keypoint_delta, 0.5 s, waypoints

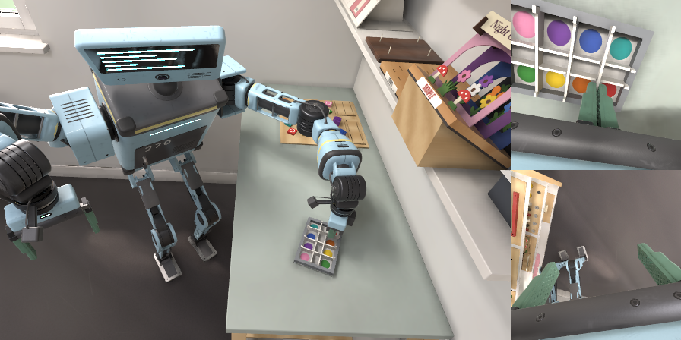R -368 585 374, 0 100 0, -83 0 -56, 110. L 282 820 574, 0 100 0, 36 0 93, 2. Base. Camera 856, 4 70 72, 100 -5 0

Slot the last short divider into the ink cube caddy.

L500510500504500512495500489 B500500500
